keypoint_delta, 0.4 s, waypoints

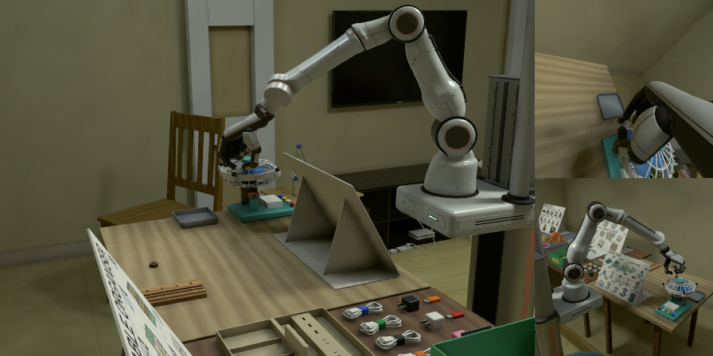R -96 440 1754, 0 100 0, -93 0 38, 8, tips 25 46 155, 25 88 157, 9 62 105, -14 57 94, -30 56 85. Base. Camera 631, 0 26 97, 100 1 0

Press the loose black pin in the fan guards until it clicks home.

R500502502495500502503500499t500500500i500499500m500500500r500500500l500500500 B500500500
